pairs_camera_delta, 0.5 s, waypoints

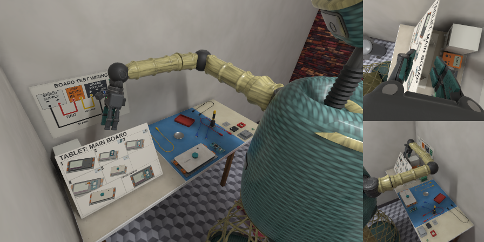R -327 14 847, -26 94 22, -58 -34 74, 47. Base. Camera 853, 4 -81 -59

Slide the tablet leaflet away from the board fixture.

position x=-15 y=+17 z=+27 rotation rx=-14.4 ry=+5.1 rz=-11.5 | base forward=+0 left=+0 turn_left=+0.0
